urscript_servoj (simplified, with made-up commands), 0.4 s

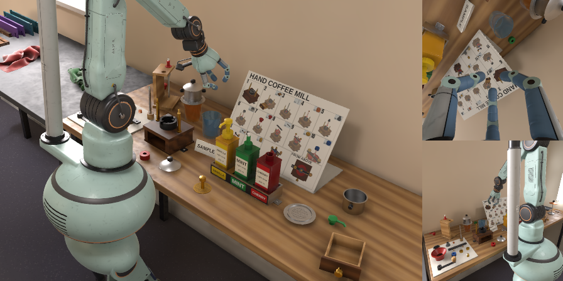R joints 1 -5 134 -17 16 1, 428 -25 285, 51 -9 -86, 84 25 48, 31, tips 0 -24 146, 21 12 147, -20 12 146. Torso joints 309. Base. Camera -753 -1075 1036, 63 57 -53, 68 -73 3
servoj([0.0122, -0.0945, 2.3376, -0.2946, 0.2788, 0.0208])
rq_move(199)
set_thumb([0.000, -0.024, 0.146])
set_index([0.021, 0.012, 0.147])
set_middle([-0.020, 0.012, 0.146])
set_torso([0.309])
set_base([0.000, 0.000, 0.0000])

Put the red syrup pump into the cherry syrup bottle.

servoj([-0.1292, -0.0228, 2.2782, -0.0052, 0.2007, -0.3583])
rq_move(198)
set_index([0.021, 0.013, 0.147])
